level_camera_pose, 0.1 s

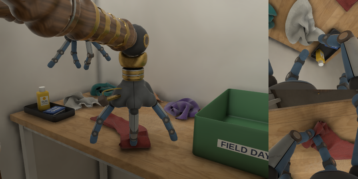R -3 301 607, 0 100 3, -5 -3 100, 0, tips 0 -9 180, 116 0 176, 1 11 180, -120 0 175. L -231 140 993, 0 100 0, 69 1 -72, 41, tips 0 30 179, 146 0 158, 0 -30 179, -144 0 160. Base. Camera 339, 0 25 97, 100 0 0
R499575402500600503495497600000t500500500i500500500m500500500r500500500 L442535498500600500569501428041t500500500i500500500m500500500r500500500 B500500500

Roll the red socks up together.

R499574402500600497495503600000t500526482m500464473r503500501 L442535498500600500569500428040r497500497
